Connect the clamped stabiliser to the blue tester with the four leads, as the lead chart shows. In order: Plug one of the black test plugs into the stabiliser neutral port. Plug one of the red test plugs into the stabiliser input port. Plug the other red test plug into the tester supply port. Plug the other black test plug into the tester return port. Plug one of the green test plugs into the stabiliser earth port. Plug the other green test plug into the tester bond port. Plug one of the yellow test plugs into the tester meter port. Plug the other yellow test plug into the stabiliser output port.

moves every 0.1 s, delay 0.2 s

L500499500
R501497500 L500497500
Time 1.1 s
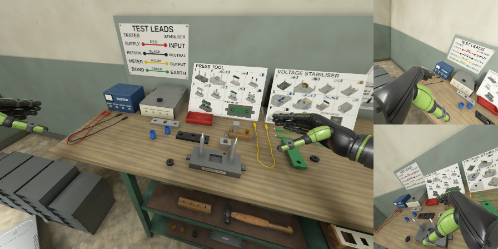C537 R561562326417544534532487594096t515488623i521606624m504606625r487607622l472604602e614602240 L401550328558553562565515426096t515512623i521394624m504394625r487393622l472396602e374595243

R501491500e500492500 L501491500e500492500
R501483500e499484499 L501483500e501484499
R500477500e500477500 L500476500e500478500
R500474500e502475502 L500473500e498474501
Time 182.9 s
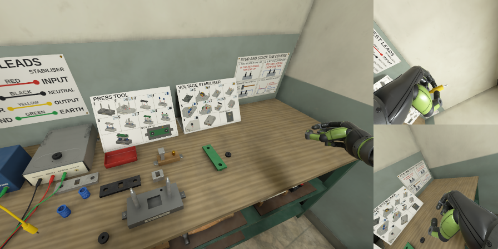C537 R592570338451550571582500557013t517527606i517567608m507543574r490541566l478539560e631555223 L396455290580473553555501417002t518466607i519444608m507455563r490457556l478459551e364545240

hold
hold
hold
hold
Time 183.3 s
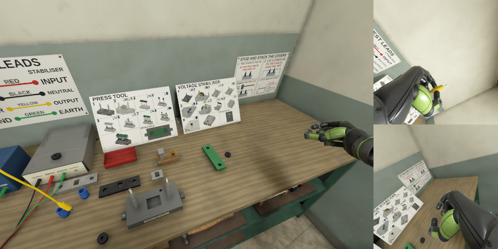C537 R591570338451550571582500557013t517527606i517567608m507543574r490541566l478539560e631555223 L395455290580472553555500417002t518466607i519444608m507455563r490457556l478459551e364545240

hold
hold
hold
hold
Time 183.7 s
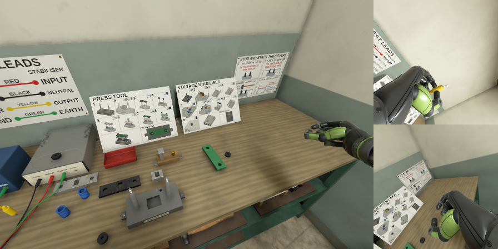C537 R591570338450550571582500557013t517527606i517567608m507543574r490541566l478539560e631555223 L395455290580472553555500417002t518466607i519444608m507455563r490457556l478459551e364545240

hold
hold
hold
hold
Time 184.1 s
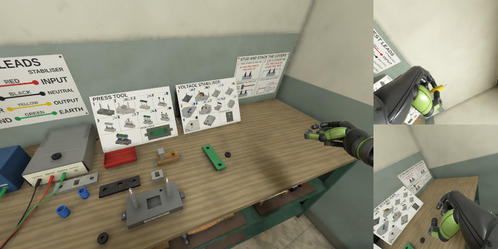C537 R591570338451550571582500557013t517527606i517567608m507543574r490541566l478539560e631555223 L395455290580472553555500417002t518466607i519444608m507455563r490457556l478459551e364545240

hold
hold
hold
hold
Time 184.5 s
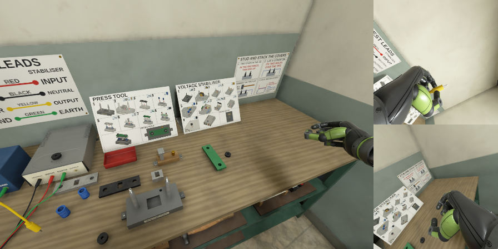C537 R591570338451550571582500557013t517527606i517567608m507543574r490541566l478539560e631555223 L395455290580472553555500417002t518466607i519444608m507455563r490457556l478459551e364545240

hold
hold
hold
hold
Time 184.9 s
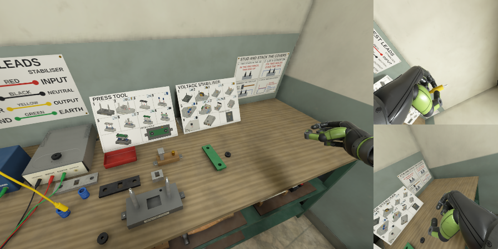C537 R591570338451550571582500557013t517527606i517567608m507543574r490541566l478539560e631555223 L395455290580472553555500417002t518466607i519444608m507455563r490457556l478459551e364545240

hold
hold
hold
hold
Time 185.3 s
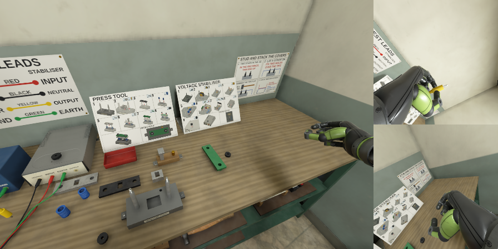C537 R591570338451550571582500557013t517527606i517567608m507543574r490541566l478539560e631555223 L395455290580472553555500417002t518466607i519444608m507455563r490457556l478459551e364545240

hold
hold
hold
hold
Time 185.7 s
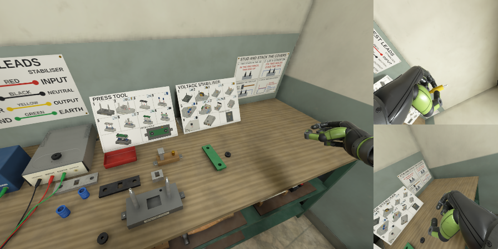C537 R591570338451550571582500557013t517527606i517567608m507543574r490541566l478539560e631555223 L395455290580472553555500417002t518466607i519444608m507455563r490457556l478459551e364545240

hold
hold
hold
Lt500495497i501505498
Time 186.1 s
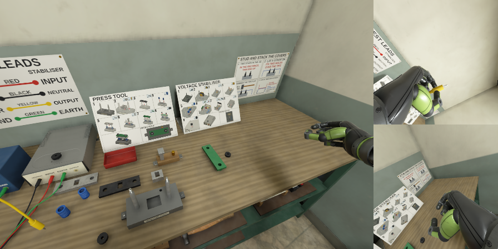C537 R591570338451550571582500557013t517527606i517567608m507543574r490541566l478539560e631555223 L395455290580472553555500417002t518466607i519444608m507455563r490457556l478459551e364545240

hold
hold
hold
hold
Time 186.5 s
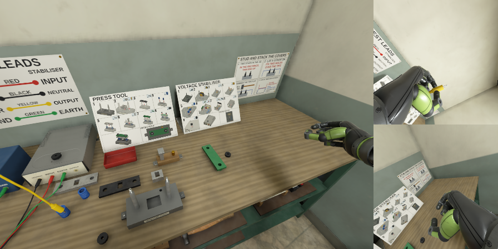C537 R591570338451550571582500557013t517527606i517567608m507543574r490541566l478539560e631555223 L395455290580472553555500417002t518466606i519443608m507455563r490457556l478459551e364545240

hold
hold
hold
hold
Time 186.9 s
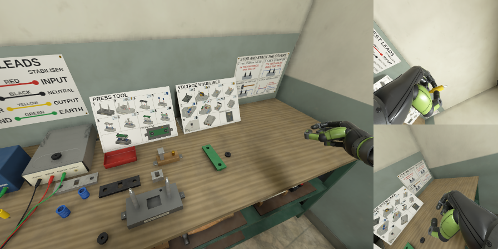C537 R591570338451550571582500557013t517527606i517567608m507543574r490541566l478539560e631555223 L395455290580472553555500417002t518466606i519443608m507455563r490457556l478459551e364545240

hold
hold
hold
hold
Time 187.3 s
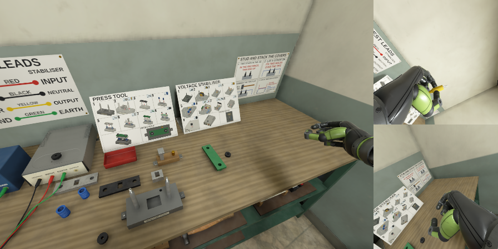C537 R591570338451550571582500557013t517527606i517567608m507543574r490541566l478539560e631555223 L395455290580472553555500417002t518466606i519443608m507455563r490457556l478459551e364545240

hold
hold
hold
hold
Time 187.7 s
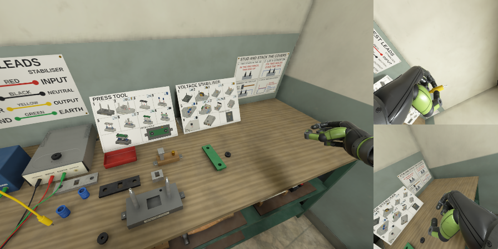C537 R591570338451550571582500557013t517527606i517567608m507543574r490541566l478539560e631555223 L395455290580472553555500417002t518466606i519443608m507455563r490457556l478459551e364545240

hold
hold
L497501500
L493504500
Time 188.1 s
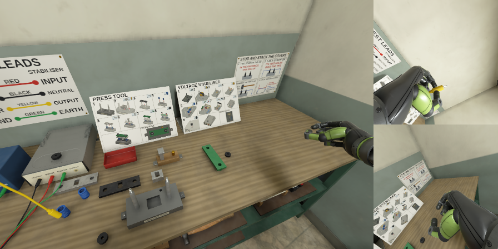C537 R591570338451550571582500557013t517527606i517567608m507543574r490541566l478539560e631555223 L395455290580472553555500417002t518466606i519443608m507455563r490457556l478459551e364545240

L491511500500499500500
L491520500
L494530500
L496539500t500495498i501506496
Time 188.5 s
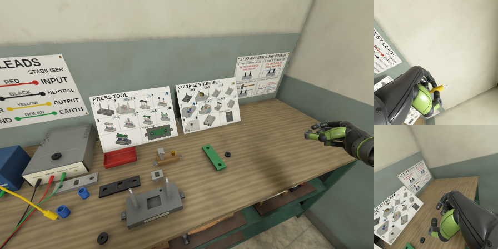C537 R591570338451550571582500557013t517527606i517567608m507543574r490541566l478539560e631555223 L392459290580472554556500417002t518466606i519443608m507455563r490457556l478459551e364551245

L499544500t500494497i501507495
L501544500t500492497i501508495
L501539500t501491496i502509495
L501533500499500501500t501490496i502510495
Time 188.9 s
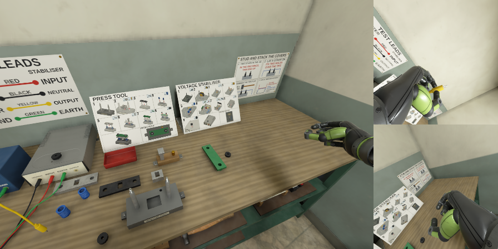C537 R591570338451550571582500557013t517527606i517567608m507543574r490541566l478539560e631555223 L390477290579472554556500417002t518466606i519444608m507455563r490457556l478459551e368568260

L501524499t501489495i502511494
L501516499
L501511499
L501509499t501493496i502508495
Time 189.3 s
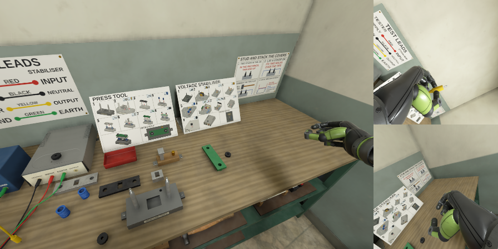C537 R591570338451550571582500557013t517527606i517567608m507543574r490541566l478539560e631555223 L390490290579472554556500417001t517466606i518444608m507455563r490457556l478459551e373577267

L501508499t501495498i501505497
L501508499
L500507499
L499508499
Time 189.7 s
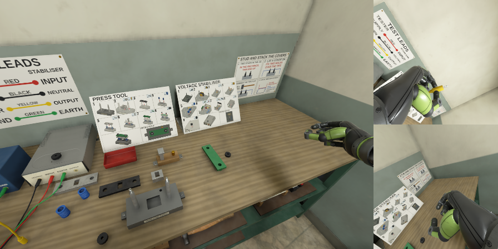C537 R591570338451550571582500557013t517527606i517567608m507543574r490541566l478539560e631555223 L390494290579472554556500417002t518466606i519444608m507455563r490457556l478459551e374580269

L495510498
L489512496499500501500e501509494
L479516492498500502500e498512485
L470520488498500503500e497514481
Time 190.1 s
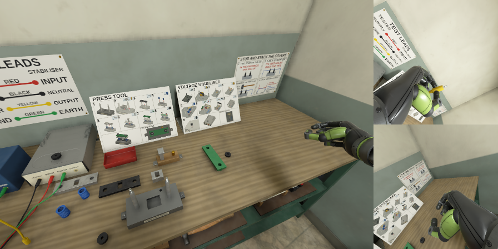C537 R591570338451550571582500557013t517527606i517567608m507543574r490541566l478539560e631555223 L388499290580473554556500417002t518466606i519444608m507455563r490457556l478459551e376584269

L463525486498500504500e496514475
L459529485497500505500t501494497i501506496e495513470
L459531485497500505500t501493497i502507496e496512469
L460533486497500505500t501492496i502508495e497510468
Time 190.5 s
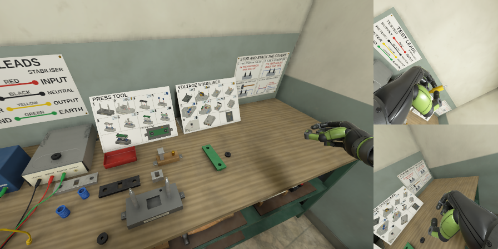C537 R591570338450550571582500557013t517527606i517567608m507543574r490541566l478539560e631555223 L375509285581479555556500417002t518466606i519444608m507455563r490457556l478459551e375590258

L461535487496500505500t501491496i502509495e498509466
L463536487496499506500t501489495i501510494e498507465
L464537489496498506500i501511494e499505465
L465539490495498506500e501504464
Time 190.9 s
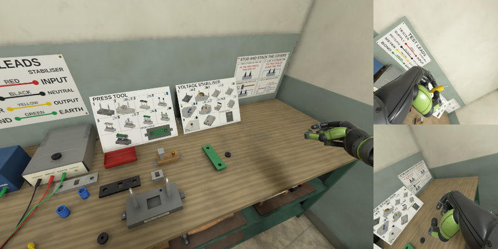C537 R591570338450550571582500557013t517527606i517567608m507543574r490541566l478539560e631555223 L359523280582486555556500417002t518466606i520444608m507455563r490457556l478459551e374593248

L467540493495497506500e502502463
L468541495495495506500e503501464
L471541499494492506500e505501468
L473541504493490506500e507504478
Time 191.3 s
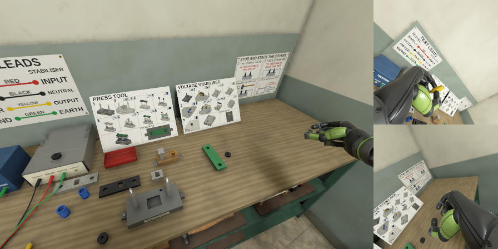C537 R591570338450550571582500557013t517527606i517567608m507543574r490541566l478539560e631555223 L341543276581499559559500419001t518466606i519444608m507455563r490457556l478459551e374594228

L477542511492487507500e508510488
L480542517490483507500
L483541522489480507500
L485542525488479507500
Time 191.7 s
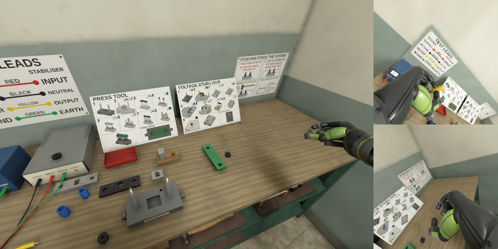C537 R591570338451550571582500557013t517527606i517567608m507543574r490541566l478539560e631555223 L330560279571511569570498428001t518466606i519444608m507455563r490457556l478459551e376596222

L486541527486479506500
L486541528485479506500
L486541528483479505500
L486542528482479504500
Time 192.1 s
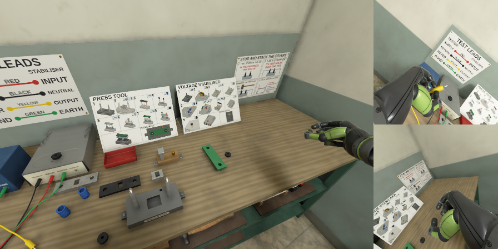C537 R591570338451550571582500557013t517527606i517567608m507543574r490541566l478539560e631555223 L321580289546531583588495453001t518466606i519444608m507455563r490457556l478459551e383605220

L487541527482480503500e504506509
L488541527481481502500e500504515
L489540524482482501500
L491539519483483499500
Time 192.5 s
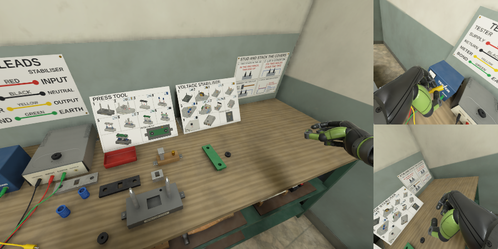C537 R591570338451550571582500557013t517527606i517567608m507543574r490541566l478539560e631555223 L313600301519555581598492483001t518466606i519444608m507455563r490457556l478459551e386609221

L494539514484484498500
L496538509485485498500
L498536506487487498500
L499533506488489497500
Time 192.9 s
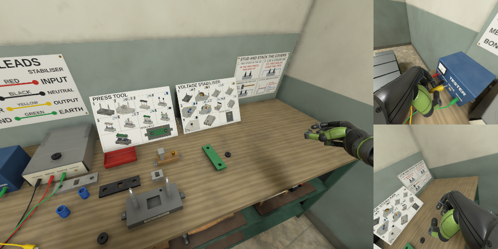C537 R591570338451550571582500557013t517527606i517567608m507543574r490541566l478539560e631555223 L309619309500575566599490510001t518466606i519444608m507455563r490457556l478459551e384608228

L499528505490491497500t502491495i502509494
L498520505493493498500t502492496i502508495e496495513
L499514504496496499500t501493497i501507496
L499507503t501495498i501505497
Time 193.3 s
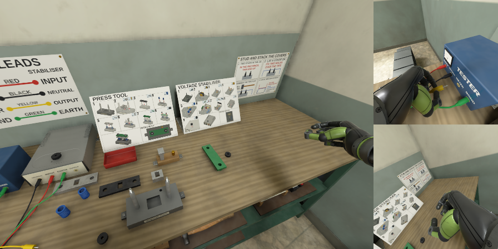C537 R591570338451550571582500557013t517527606i517567608m507543574r490541566l478539560e631555223 L307634311493586551595490529001t518466606i519444608m507455563r490457556l478459551e384608236

L500503502
L500500502i501505497
hold
hold
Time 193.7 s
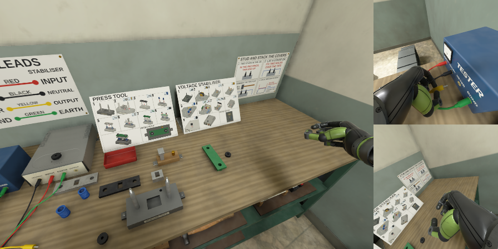C537 R591570338451550571582500557013t517527606i517567608m507543574r490541566l478539560e631555223 L306639312493587548594490532002t519466606i519444608m507455563r490457556l478459551e383608239

hold
L501501503498498499500
L500504507497496498500
L499505511496496498500
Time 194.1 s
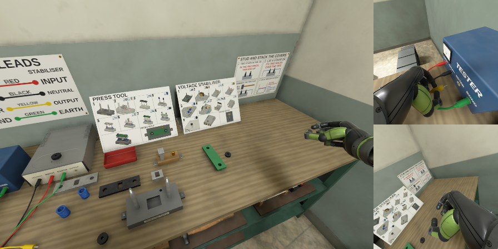C537 R591570338451550571582500557013t517527606i517567608m507543574r490541566l478539560e631555223 L306639313493587548594490532002t519466606i519444608m507455563r490457556l478459551e383608239

L499505513495496498500
L498501512
L498499510
L497499508
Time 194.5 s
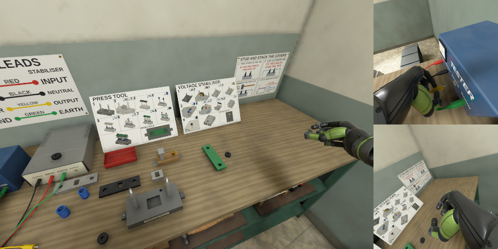C537 R591570338451550571582500557013t517527606i517567608m507543574r490541566l478539560e631555223 L306642317493590542592490539002t519466606i519444608m507455563r490457556l478459551e382605247

L497498506
L498498506
L499499505
L499498506t501494498i501506497
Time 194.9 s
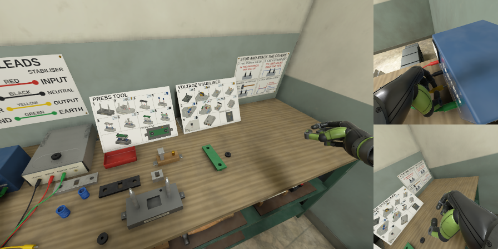C537 R591570338451550571582500557013t517527606i517567608m507543574r490541566l478539560e631555223 L304642321493591541591490539002t519466606i519444608m507455563r490457556l478459551e381603252

L499499505t501493497i501508496
Lt502492496
Lt502491496i502510495
Lt502490495i502511494
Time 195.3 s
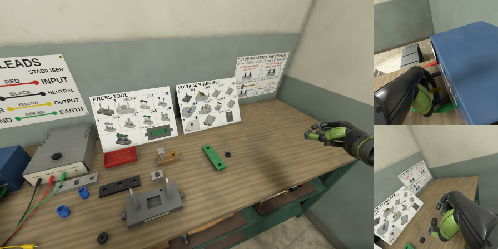C537 R591570338451550571582500557013t517527606i517567608m507543574r490541566l478539560e631555223 L304642322492591541591490539002t517466606i518443608m507455563r490457556l478459551e381602254

Li502511493
Lt503489495
Lt504482490i504517488m500500501r500500501l500500501
Lt504477485i505522483
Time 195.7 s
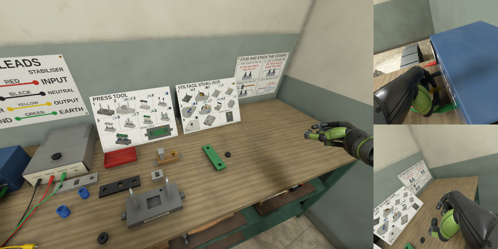C537 R591570338451550571582500557013t517527606i517567608m507543574r490541566l478539560e631555223 L304642322492591541591490539001t517465606i518443608m507455563r490457556l478459551e381602254

Lt504476485
L500499503i506523482r500499499
L500499504m500500499l500500499
L499498505t505476484
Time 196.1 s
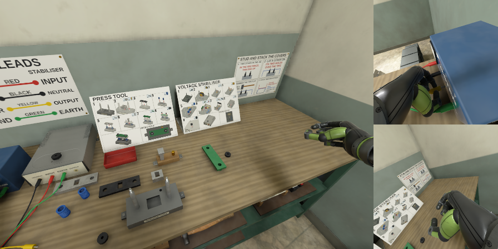C537 R591570338451550571582500557013t517527606i517567608m507543574r490541566l478539560e631555223 L304642322492591541591490539001t517465606i519443608m507455563r490457557l478459552e381602254

L499498505
L499498505
hold
hold
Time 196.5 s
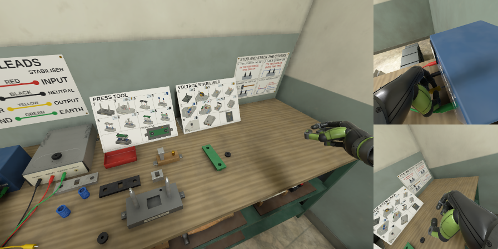C537 R591570338451549571582500557013t517527606i517567608m507543574r490541566l478539560e631555224 L303642323493591541591490540001t517465606i518443609m507455563r490457556l478459551e381602255

Lt505478486i506522483
L500498503t505481489i505520486
L501498500t504484491i504518488
L501497497501501501500t504485492i504516489
L502496492502502501500t503486493i503515490
